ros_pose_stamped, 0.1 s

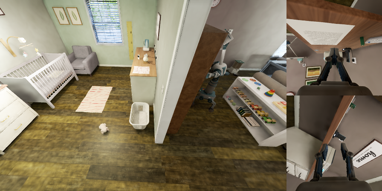R 529 -89 24, 95 29 -16, -2 53 85, 40. L 659 227 96, 51 -57 -64, 78 62 6, 0. Base. Camera 537 2338 1233, 33 -64 -69, -88 -47 1
right_pose: {position: {x: 0.5294, y: -0.0893, z: 0.0244}, orientation: {x: 0.275, y: 0.708, z: 0.401, w: 0.511}}
right_gripper: {position: 0.0399}
left_pose: {position: {x: 0.6589, y: 0.2270, z: 0.0961}, orientation: {x: 0.404, y: 0.811, z: -0.158, w: 0.392}}
left_gripper: {position: 0.0000}
base: {forward: 0.0000, left: 0.0000, turn_left: 0.000}

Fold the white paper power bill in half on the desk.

right_pose: {position: {x: 0.5293, y: -0.0892, z: 0.0244}, orientation: {x: 0.275, y: 0.708, z: 0.401, w: 0.511}}
left_pose: {position: {x: 0.6737, y: 0.2312, z: 0.0772}, orientation: {x: 0.351, y: 0.831, z: -0.161, w: 0.401}}
left_gripper: {position: 0.0005}
base: {forward: 0.0000, left: 0.0002, turn_left: 0.000}
